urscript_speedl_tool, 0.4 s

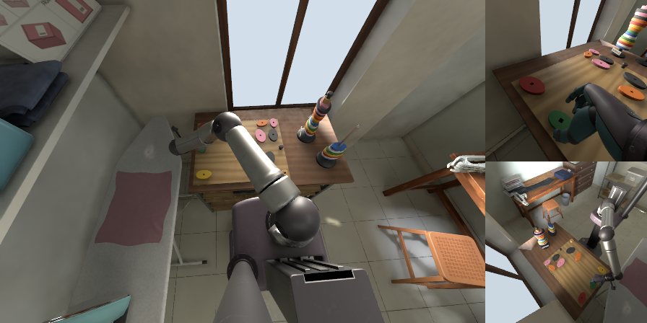R -266 838 563, -22 91 36, 86 0 51, 41, tips 15 8 124, 15 85 126, 6 44 74, -10 40 66, -21 39 59. Base. Camera 1712, 0 89 46, 100 0 0

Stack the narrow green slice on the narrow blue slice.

speedl(in_tool([-0.021, 0.004, 0.045, 0.01, 0.00, -0.02]), a=5)
rq_move(145)
set_thumb([0.000, 0.000, 0.000])
set_index([0.000, 0.000, 0.000])
set_middle([0.000, 0.000, 0.000])
set_ring([0.000, 0.000, 0.000])
set_little([0.000, 0.000, 0.000])
set_base([0.000, 0.002, 0.000])
